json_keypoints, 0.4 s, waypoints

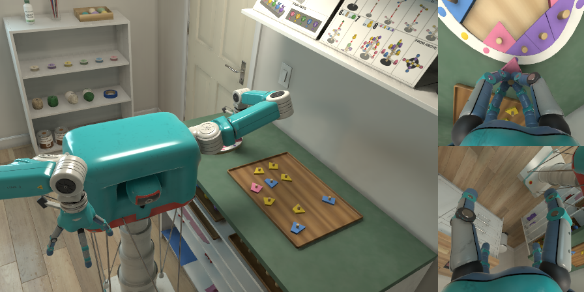R 340 -245 323, 0 0 -100, 0 100 0, 126, tips 0 -73 123, 72 0 123, 0 72 123, -72 0 123. L -226 591 89, -1 0 -100, -94 35 1, 6, tips 0 9 123, 9 0 122, 0 -10 123, -10 0 123. Base. Camera 1044 -319 1094, -69 44 -57, 49 87 9
{"right": {"points": [340.5, -245.2, 442.8, 340.5, -317.9, 322.6, 340.1, -171.8, 323.1], "thumb": [0.0, -72.6, 123.2], "index": [72.4, 0.0, 123.3], "middle": [0.0, 72.4, 123.3], "ring": [-72.4, 0.0, 123.3]}, "left": {"points": [-225.1, 590.7, 209.4, -238.4, 595.4, 89.5, -213.8, 586.3, 89.3], "thumb": [0.0, 9.3, 122.8], "index": [9.3, 0.0, 122.4], "middle": [0.0, -10.4, 123.1], "ring": [-10.5, 0.0, 122.6]}, "base": [0.0, 0.0, 0.000]}

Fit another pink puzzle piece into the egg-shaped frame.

{"right": {"points": [340.9, -245.2, 442.7, 340.9, -317.8, 322.4, 340.5, -171.7, 322.9], "index": [72.3, 0.0, 123.3], "middle": [0.0, 72.3, 123.3], "ring": [-72.3, 0.0, 123.3]}, "left": {"points": [-271.7, 575.5, 201.8, -282.2, 578.5, 81.9, -263.6, 571.2, 81.7], "thumb": [0.0, -3.3, 115.5], "index": [-6.4, 0.0, 112.7], "middle": [-1.0, 8.1, 112.1], "ring": [6.9, 0.0, 111.7]}, "base": [0.0, 0.1, -0.001]}
